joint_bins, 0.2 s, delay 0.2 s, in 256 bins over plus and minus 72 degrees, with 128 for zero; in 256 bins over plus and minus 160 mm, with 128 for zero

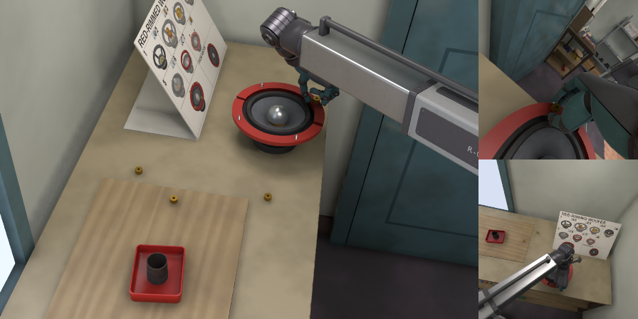R joints 28 85 261 -28 -110 129, 601 -395 113, -1 0 -100, -94 -33 1, 23, tips 15 28 122, 23 66 123, 6 67 123, -9 32 76, -18 32 68. Torso joints 703. Base. Camera 383 818 1059, 23 -68 -70, -92 -37 7

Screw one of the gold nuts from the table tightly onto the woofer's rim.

128 127 90 124 154 95 65 128 128 128 128 128 128 128 128 128 128 128 128 129 128 130 128 128 128 128
